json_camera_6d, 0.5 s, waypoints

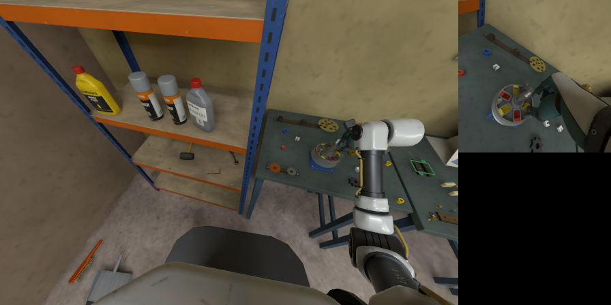R 459 -24 623, -5 58 82, 36 -75 55, 10, tips 16 29 125, 15 65 126, 6 43 73, -10 40 66, -21 39 59. Base. Head 9 51. Camera 604, -1 -61 -79
{"arm": {"position": [0.459, -0.024, 0.623], "rotation": [-0.932, -0.321, 0.169, 0.359, -0.752, 0.554], "gripper": 0.010, "thumb": [0.016, 0.029, 0.125], "index": [0.015, 0.065, 0.126], "middle": [0.006, 0.043, 0.073], "ring": [-0.010, 0.040, 0.066], "little": [-0.021, 0.039, 0.059]}, "base": [0.000, 0.000, 0.000], "head": [0.154, 0.885]}

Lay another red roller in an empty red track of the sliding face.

{"arm": {"position": [0.494, -0.041, 0.644], "rotation": [-0.845, -0.525, 0.104, 0.500, -0.708, 0.499], "gripper": 0.017, "thumb": [0.016, 0.024, 0.125], "index": [0.015, 0.069, 0.126], "middle": [0.006, 0.044, 0.073], "ring": [-0.010, 0.040, 0.066], "little": [-0.021, 0.039, 0.060]}, "base": [0.000, 0.000, 0.000], "head": [0.154, 0.885]}
